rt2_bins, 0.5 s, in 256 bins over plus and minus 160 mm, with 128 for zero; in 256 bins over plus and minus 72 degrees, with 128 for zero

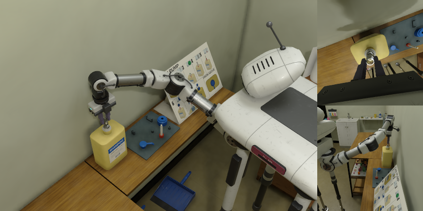R 658 426 272, 0 -2 -100, 5 -100 2, 22. Base. Camera -325 920 1377, 56 -46 -69, -64 -77 -1

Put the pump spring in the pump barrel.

0 128 128 103 129 129 128 169 128 128 128
